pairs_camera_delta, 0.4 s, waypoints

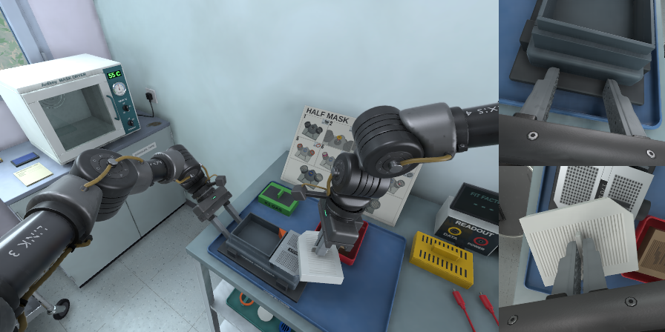R 157 179 541, -14 78 60, 9 -60 80, 5. L -48 184 732, 64 77 4, -57 50 -65, 49. Base. Camera 1479, 0 -79 -61

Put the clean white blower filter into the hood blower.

R: position x=-39 y=-17 z=+24 rotation rx=+0.3 ry=+27.5 rz=+21.0 grip=-5 | L: position x=+0 y=+6 z=+5 rotation rx=+0.4 ry=-0.3 rz=+0.4
